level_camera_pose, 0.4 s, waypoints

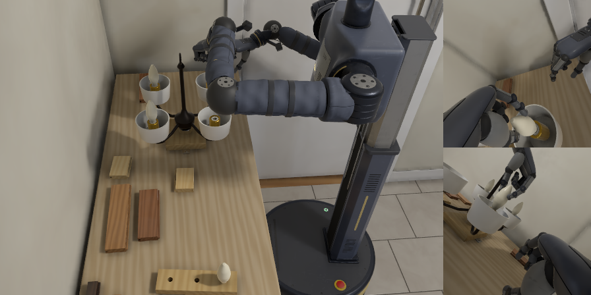R 33 932 1417, -48 85 -23, -77 -53 -36, 32, tips 15 14 124, 15 79 126, 6 44 74, -10 40 66, -21 39 60. L -35 828 1264, 0 100 0, 55 0 -84, 4, tips -1 -34 124, 30 -60 126, 7 -45 70, -10 -42 62, -22 -41 56. Base. Camera 1894, 0 69 72, 100 0 0
R508733604452585477423447464032t500500500i500500500m500500500r500500500l500500500 L491707566500600500555500416004t500500500i500500500m500500500r500500500l500500500 B500500500

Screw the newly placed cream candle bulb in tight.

L491707566500600500555500416019t511511500i490490499
